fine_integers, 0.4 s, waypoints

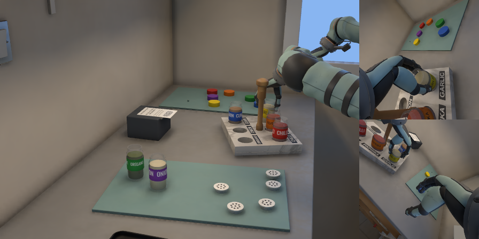R 632 -240 146, 0 0 -100, 80 61 0, 54, tips 13 6 105, 20 72 105, 5 73 105. L 657 -28 82, 0 0 -100, -100 0 0, 37, tips 15 -12 105, 20 -62 105, 4 -62 105. Base. Camera -95 1113 530, 67 -65 -35, -70 -72 -1
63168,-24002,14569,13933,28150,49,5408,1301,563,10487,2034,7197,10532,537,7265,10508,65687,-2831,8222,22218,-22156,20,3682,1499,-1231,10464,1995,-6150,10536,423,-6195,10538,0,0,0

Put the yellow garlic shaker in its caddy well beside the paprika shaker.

63103,-24010,14639,13929,28142,56,5469,1305,470,10485,2031,7218,10532,533,7271,10503,65698,-2840,10040,22226,-22152,28,2166,1518,-3434,10013,1900,-5166,10321,449,-5108,10227,-2,3,5
